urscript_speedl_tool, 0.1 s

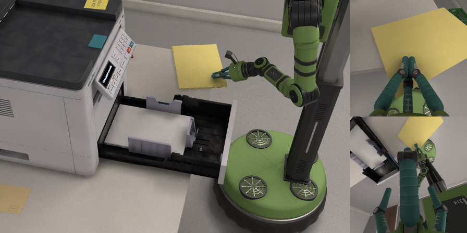R 167 957 1628, 0 100 0, 20 0 98, 102. L 231 1430 1665, -80 52 32, 8 -43 90, 2. Camera 2195, 3 71 70, 100 -4 0

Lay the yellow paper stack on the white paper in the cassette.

speedl(in_tool([0.000, 0.000, 0.000, 0.00, 0.00, 0.00]), a=5) # right
rq_move(0) # right
speedl(in_tool([-0.006, -0.008, -0.063, -0.13, 0.06, 0.03]), a=5) # left
rq_move(255) # left
